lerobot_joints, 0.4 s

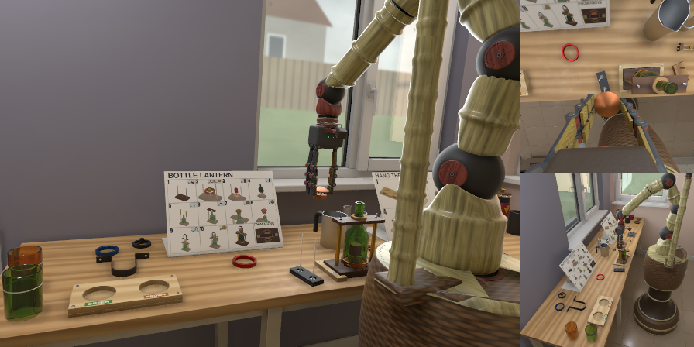R joints -17 -13 32 113 1 47 14, 415 121 283, 0 2 -100, 4 -100 -2, 51. Torso joints 202. Base. Camera -522 642 486, 93 -33 -16, -32 -94 6
{"j1.pos": -16.7, "j2.pos": -12.7, "j3.pos": 31.9, "j4.pos": 112.9, "j5.pos": 1.4, "j6.pos": 47.4, "j7.pos": 13.6, "grip.pos": 39, "t1.pos": 201.6, "forward.pos": 0.0, "left.pos": 0.0, "turn_left.pos": 0.0}

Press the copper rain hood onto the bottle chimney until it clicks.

{"j1.pos": -0.2, "j2.pos": -13.4, "j3.pos": 31.0, "j4.pos": 112.9, "j5.pos": 0.1, "j6.pos": 49.2, "j7.pos": -2.0, "grip.pos": 31, "t1.pos": 201.6, "forward.pos": 0.0, "left.pos": -0.1, "turn_left.pos": 0.0}
